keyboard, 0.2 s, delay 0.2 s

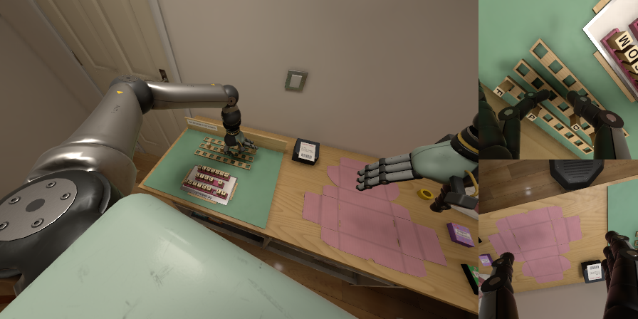R 367 337 163, 0 100 0, -88 0 47, 126, tips 0 -75 145, 23 74 147, 0 74 147, -23 74 147. L -17 620 511, 7 100 2, -92 7 -38, 23, tips 0 21 145, 23 -103 129, 0 -20 146, -23 -100 132. Base. Head 28 53. Camera 713, 0 80 60, 100 0 0

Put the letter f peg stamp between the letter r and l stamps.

R> d1 L> d32 f4 w23 e13
